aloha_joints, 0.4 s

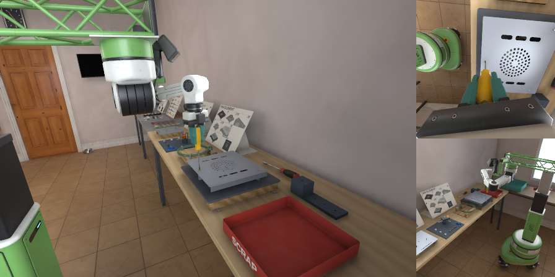R joints -91 83 83 140 -91 -99 25, 556 103 227, 1 -1 -100, 96 26 0, 27. Torso joints 456. Base. Camera 290 -669 479, 36 89 -29, 92 -39 -5
[-1.580, 1.450, 1.456, 2.446, -1.584, -1.724, 0.442, 0.28, 0.456, 0.000, 0.000, 0.000]

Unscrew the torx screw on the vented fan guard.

[-1.576, 1.475, 1.478, 2.441, -1.590, -1.701, 1.397, 0.01, 0.457, 0.000, 0.000, 0.000]
